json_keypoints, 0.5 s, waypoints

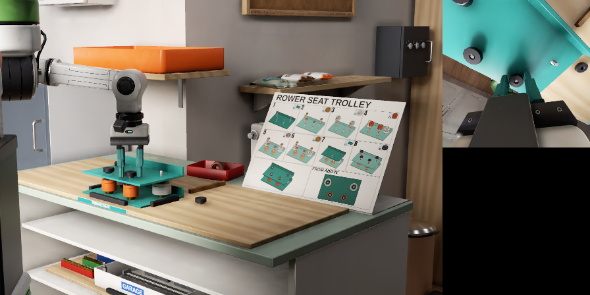R 608 -235 89, 0 0 -100, -6 -100 0, 35. Base. Camera -1092 -309 449, 98 -9 -17, -9 -100 0
{"arm": {"points": [607.3, -236.0, 209.3, 609.2, -208.1, 89.5, 606.2, -262.8, 89.2]}, "base": [0.0, 0.0, 0.000]}

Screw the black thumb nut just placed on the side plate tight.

{"arm": {"points": [608.0, -235.2, 209.9, 594.7, -224.1, 89.8, 621.7, -246.1, 89.9]}}
